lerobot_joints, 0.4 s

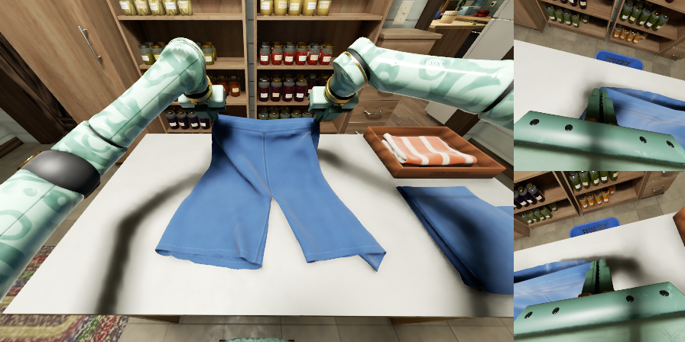R joints 117 35 -100 86 -130 80 34, 698 -195 163, 57 0 -82, -1 -100 -1, 3. L joints 89 21 -55 82 81 -113 -98, 700 135 165, 57 -2 -82, -1 -100 2, 3. Torso joints 218. Base. Head 0 46. Camera 202 0 432, 70 0 -72, 0 -100 0
{"right_j1.pos": 117.3, "right_j2.pos": 34.9, "right_j3.pos": -99.8, "right_j4.pos": 85.8, "right_j5.pos": -129.6, "right_j6.pos": 79.7, "right_j7.pos": 33.6, "right_grip.pos": 3, "left_j1.pos": 89.0, "left_j2.pos": 20.9, "left_j3.pos": -54.5, "left_j4.pos": 82.4, "left_j5.pos": 81.5, "left_j6.pos": -113.1, "left_j7.pos": -97.8, "left_grip.pos": 3, "t1.pos": 217.6, "forward.pos": 0.0, "left.pos": 0.0, "turn_left.pos": 0.0, "pan.pos": -0.1, "tilt.pos": 45.8}

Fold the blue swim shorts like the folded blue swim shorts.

{"right_j1.pos": 124.7, "right_j2.pos": 40.7, "right_j3.pos": -99.0, "right_j4.pos": 99.8, "right_j5.pos": -134.5, "right_j6.pos": 84.8, "right_j7.pos": 39.5, "right_grip.pos": 1, "left_j1.pos": 92.5, "left_j2.pos": 25.7, "left_j3.pos": -54.5, "left_j4.pos": 97.1, "left_j5.pos": 87.3, "left_j6.pos": -121.8, "left_j7.pos": -85.5, "left_grip.pos": 0, "t1.pos": 217.7, "forward.pos": 0.1, "left.pos": 0.0, "turn_left.pos": 0.0, "pan.pos": -0.1, "tilt.pos": 45.7}
